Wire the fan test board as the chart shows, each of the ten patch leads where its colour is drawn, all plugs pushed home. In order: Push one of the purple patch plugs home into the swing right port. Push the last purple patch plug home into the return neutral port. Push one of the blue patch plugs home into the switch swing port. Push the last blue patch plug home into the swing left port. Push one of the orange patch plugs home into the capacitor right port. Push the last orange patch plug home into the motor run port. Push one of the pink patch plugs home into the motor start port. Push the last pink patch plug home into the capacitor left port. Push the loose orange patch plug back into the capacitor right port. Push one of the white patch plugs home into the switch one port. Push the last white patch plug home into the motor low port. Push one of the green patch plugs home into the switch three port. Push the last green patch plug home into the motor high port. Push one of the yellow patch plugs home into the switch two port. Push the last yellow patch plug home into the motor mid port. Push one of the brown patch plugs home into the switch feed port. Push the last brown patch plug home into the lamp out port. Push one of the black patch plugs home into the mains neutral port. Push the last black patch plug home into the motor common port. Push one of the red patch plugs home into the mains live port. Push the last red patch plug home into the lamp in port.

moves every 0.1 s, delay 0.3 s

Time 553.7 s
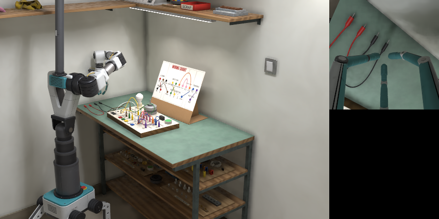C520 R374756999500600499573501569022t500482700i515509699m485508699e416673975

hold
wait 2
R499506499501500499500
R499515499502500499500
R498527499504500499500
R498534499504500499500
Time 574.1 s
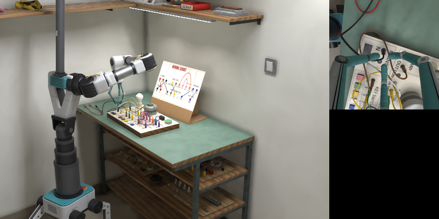C520 R414749988500600500592500539023t500482700i515509700m485509700e468662919

R463467537
R456476545500501500500e467487548
R449486551e460489554
R447493555
R446500555501501500500
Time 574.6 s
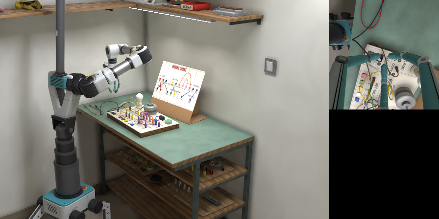C520 R404731998500600500592500539022t500483700i515509700m485509700e460652927

R448505554501502500500
R452515549
R457525543501502500500e459516541
R465539535
R473548528501501500500
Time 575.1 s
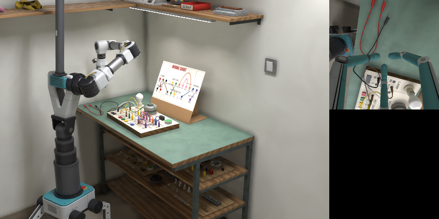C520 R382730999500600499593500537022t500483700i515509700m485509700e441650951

R480551520
R486549514
R490538508
R493528505
R496515503
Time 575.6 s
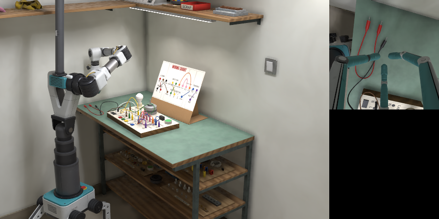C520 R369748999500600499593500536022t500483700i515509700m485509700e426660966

hold
hold
hold
R499506499
R499515498
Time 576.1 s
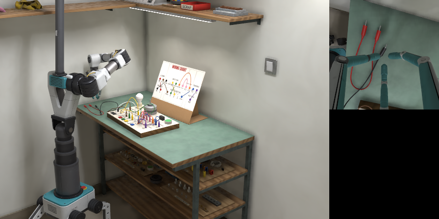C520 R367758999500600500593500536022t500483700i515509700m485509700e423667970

R500528497
R501536496
R501536497
R500530498e500515503
R499520499
R499512500
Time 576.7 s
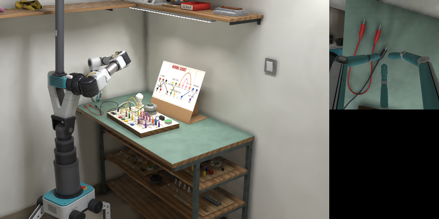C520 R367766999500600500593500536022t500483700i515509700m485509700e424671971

hold
R499502500
hold
hold
R499501500t500499500
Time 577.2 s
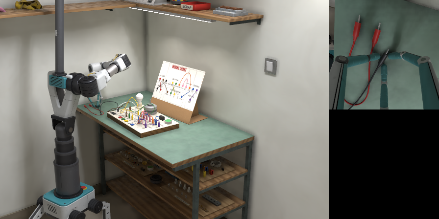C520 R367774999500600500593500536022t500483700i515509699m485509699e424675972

R499500500t500503500i498499500m502499500
Rt500505500i496497500m504498500
hold
Rt500501500i495497500m505498500
Rt500503499i497498499m504498499
Rt500507498i493496497m508495497
hold
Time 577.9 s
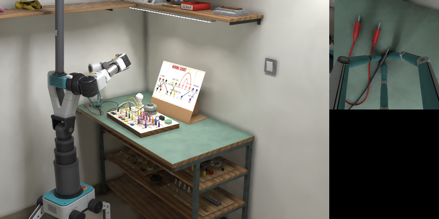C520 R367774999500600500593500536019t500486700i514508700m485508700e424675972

Ri495496498
Ri497495499m503495499
hold
Ri498495499m502494499
hold
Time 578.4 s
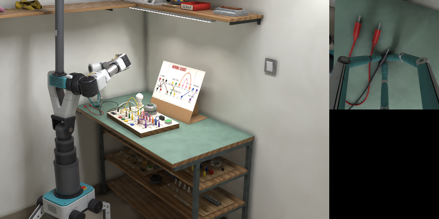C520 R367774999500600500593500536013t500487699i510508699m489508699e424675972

Rt500508497i496493498m505493497
R499498500t500510496i494491496m507491496
R500496499t500511496m508491496
R500488498500504500500i494491497m507491497
R501478496501509500500m506491497
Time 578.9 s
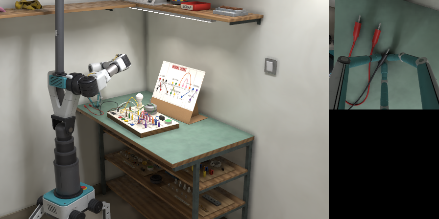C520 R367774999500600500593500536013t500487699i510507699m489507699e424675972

R503465494501519499500i495492498
R504454491501529499500
R506443489501542499500
R508438487502553499500e503451480
R511439482503560499500e505449475
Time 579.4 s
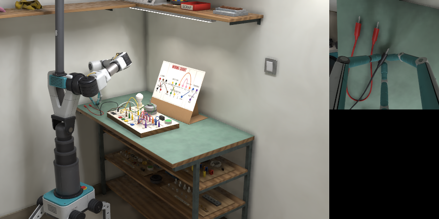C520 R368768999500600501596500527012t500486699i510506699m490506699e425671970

R514445476503564499500i496491497m505491497e507451471
R520457468503565499500e513455465
R526469461504565500500e517458460
R532481454504565500500e521461454
R536490447505565501500m504491497e523465449
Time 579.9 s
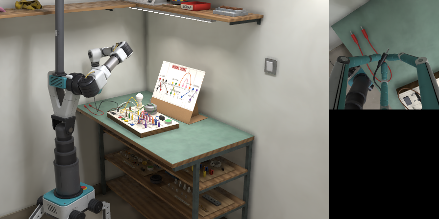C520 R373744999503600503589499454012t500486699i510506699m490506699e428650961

R539496444505566501500e522468446
R540499442506565501500e520470443
R540499442506564502500e519474442
R539500442506562502500e531492443
R539501442505555502500e539507444
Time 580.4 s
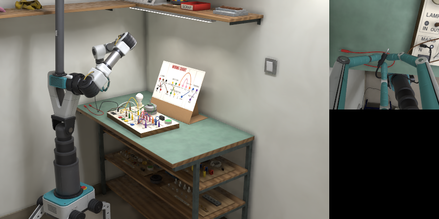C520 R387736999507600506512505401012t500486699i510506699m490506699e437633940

R538504444504546501500e544520446
R533511447503534501500e542528451
R524520451502523500500e538531459
R513533456501512500500e529530473
R503542461500505499500e526534487
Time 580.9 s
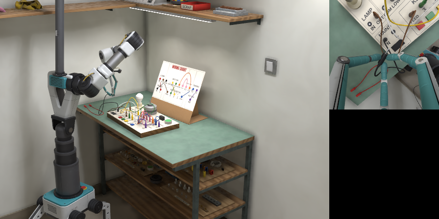C520 R406736985510599508433513427012t500486699i510506699m490506698e450629915

R495545466e520531499
R491543472
R491533480e511522507
R492524485e511523505
R495513492e510520501
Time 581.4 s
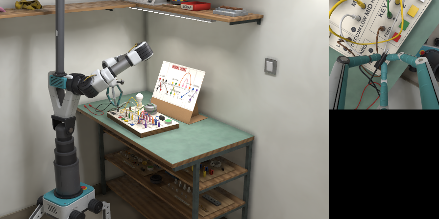C520 R412750966511599508419514443012t500486699i510506699m490506698e463643904

hold
R498500499
hold
hold
R497504501497501498500i498493498m503493498
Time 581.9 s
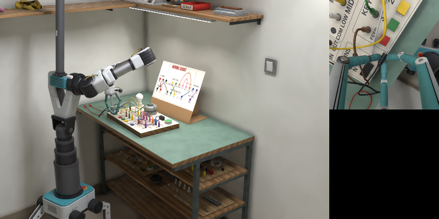C520 R410760960511599508419514443012t500486699i510506699m490506698e466650907

R494510502495501496500t500509497i499495499m501495499
R493515502492502494500t500508498i500496500m500496500
R493515503491502493500t500507499i500497500m500497500
R494511503488503490500t500506499i500497500m500497500
R494507505484503487500t500505498i501497499
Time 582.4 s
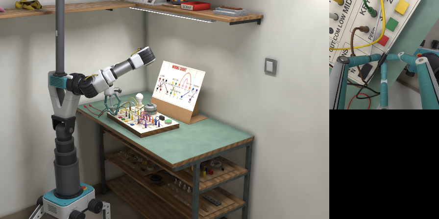C520 R409762960514599504419514443013t500486699i510506699m489506699e465650912

R494504506479504483500t500505498m500498499e457499569
R493504507476505481500i501498500m499498500e451506572
R494505507475506480500t500504499e446513570
R494505506474506480500m499498500e448523564
R495506505474506480500
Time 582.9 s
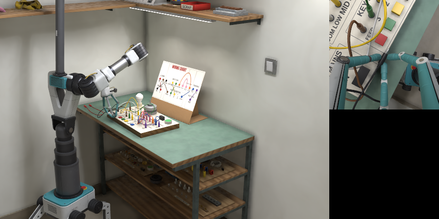C520 R409766960531593482419516444014t500486699i511507699m489507699e453649936

R495507505475506481500t500502500i498499499m502500499
R496506504479505483500t500502500
R497505503484504487500
R498503501490502492500
hold
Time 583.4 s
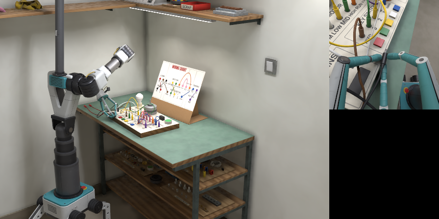C520 R408766961553567447419519444013t500488699i512507699m488506699e430658963

hold
hold
R500498499t500504499i497497499m502499500
R499495499500500501500t500509497i490494496m509495497
R499491499498498504500t500514495i483490493m515491494
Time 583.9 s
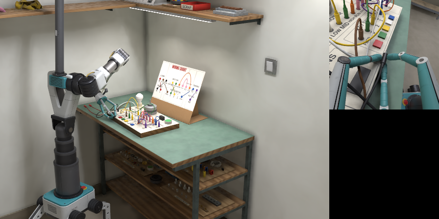C520 R408767961557554438420521444013t500488699i511507699m489506698e422666971

R498485499496494507500t500511497i487492495m511494496
R497479500492490513500t500510497i488491495
R497474501488485518500m511494496
R497469503484480523500
R498466504481476527500
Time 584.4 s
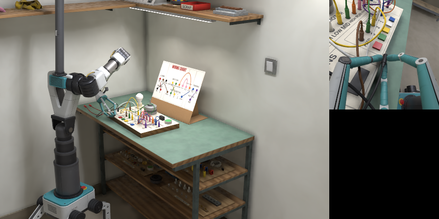C520 R408764961557556439421515440008t500490699i509507699m492505698e423664969

R499465506480473530500e514480483
R501466508479472531500e511478483
R504468512479471531500e505474484
R506471514479470531500e508480484
R510474518480469530500t500511496i486490494m512493495e506479484
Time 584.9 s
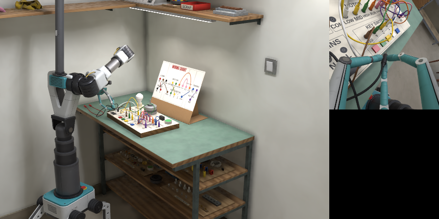C520 R407751963554562442447472420008t500490699i509507699m492505698e430659963

R513476521481468530500e510485484
R516478522481467530500e506485486
R518480522481467529500e509489486
R520483520482466529500e513495486
R522486519482465529500e512494486
